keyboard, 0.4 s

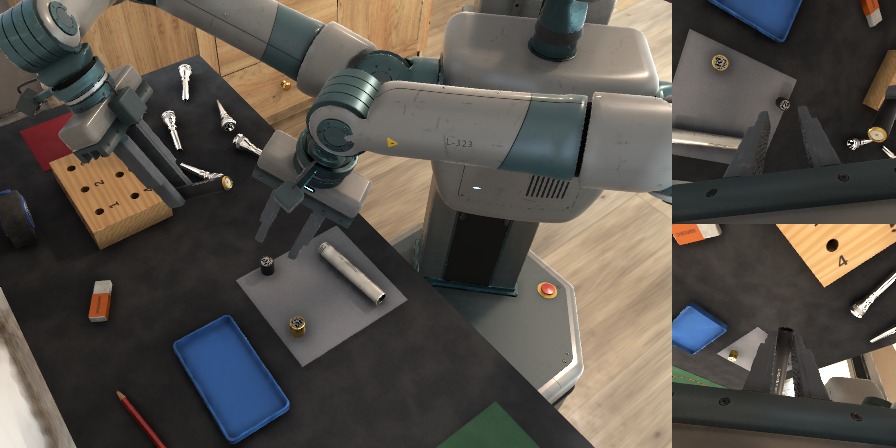R -206 628 601, 48 87 -11, 22 0 98, 19. L -62 656 541, -32 94 12, -88 -34 33, 38. Camera 738, 2 75 66, 100 -2 0

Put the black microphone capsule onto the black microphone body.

R> x19 L> a10 f31 w3 x6
